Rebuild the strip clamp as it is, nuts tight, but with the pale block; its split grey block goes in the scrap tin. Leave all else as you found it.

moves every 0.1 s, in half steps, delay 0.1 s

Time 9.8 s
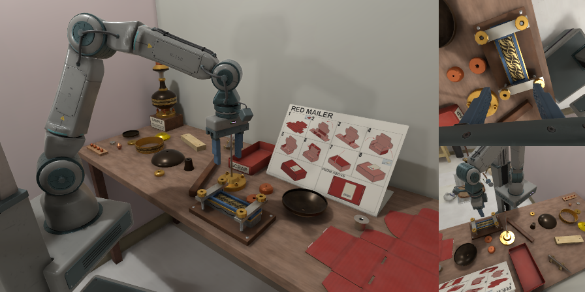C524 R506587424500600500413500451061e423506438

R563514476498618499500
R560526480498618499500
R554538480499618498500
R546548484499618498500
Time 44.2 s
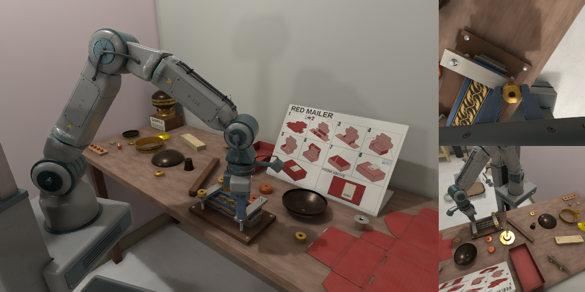C524 R513615399501600500485500401026e439513422

R499500502501382502500
R499500502501380502500
R499500502499380502500
R499500502499380502500
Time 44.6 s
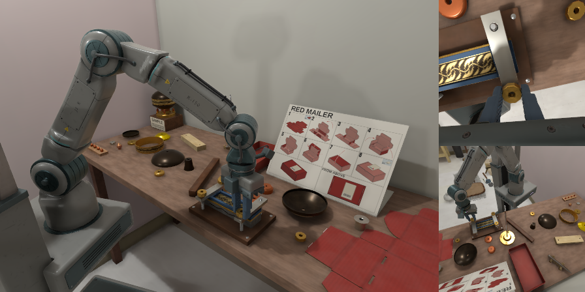C524 R513615400501600500571499429026e438513416

R499500502501382502500
R499500502501382502500
R499500502499380502500
R499500502499380502500
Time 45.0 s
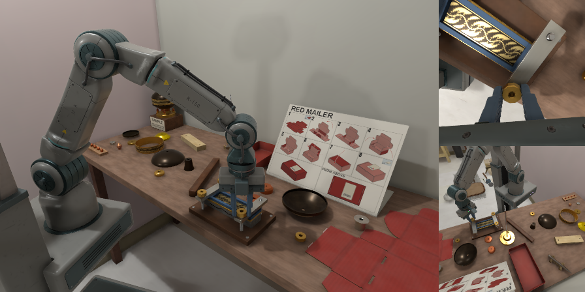C524 R513615400501600500600499504026e437513410

R499500502501380502500
R499500502501382502500
R499500502499384502500
R499500502499390502500
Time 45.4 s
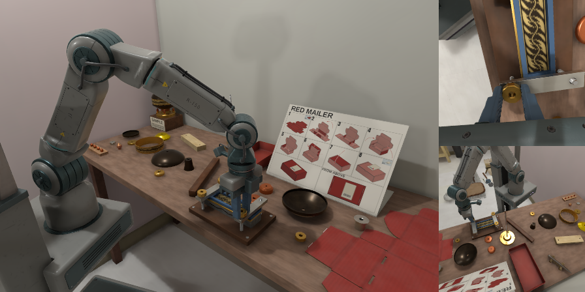C524 R513615400501600500565500576026e436513405

R499500502501412502500e499508468
R501500502499446502500
R501500502499476502511
hold
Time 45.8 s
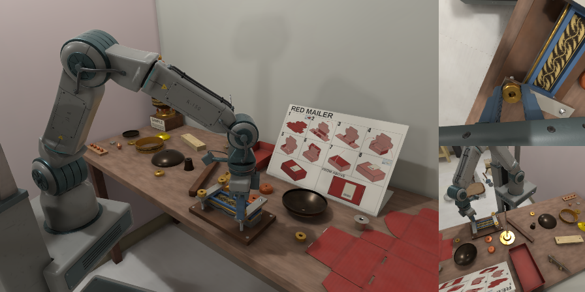C524 R513615399501600500518500598026e435514400

hold
hold
R499500498500524500500
R498500499500564500500e502498509
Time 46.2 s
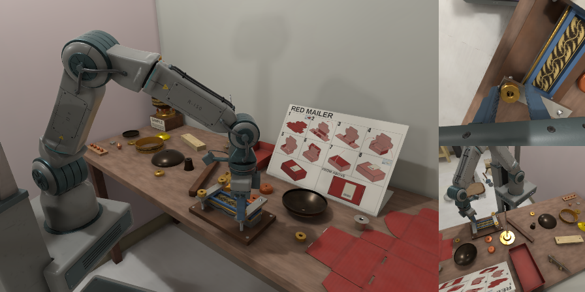C524 R513615400500600500517500599037e436515400

R498500499500598500500
R500500500500610500500
R500500500498612499500
R500500500498612499500
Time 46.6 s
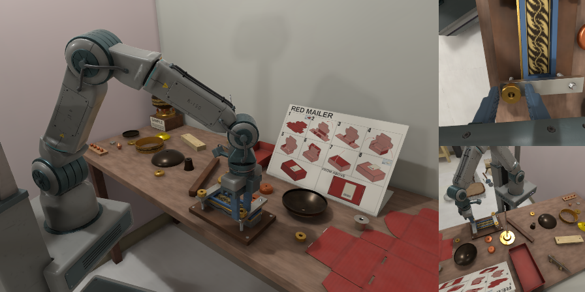C524 R513615400500600500574500568037e436514403

R500500500498610499500
R500500500500610500500
R500500500500612500500
R500500500500612500500
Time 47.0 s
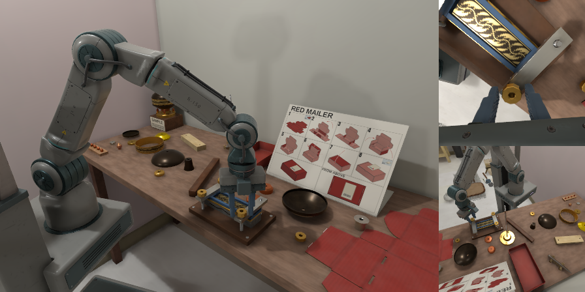C524 R513615400500600500600500497037e437513409

R500500500499610502500
R500500500499610502500
R500500500498612499500
R500498500498612499500
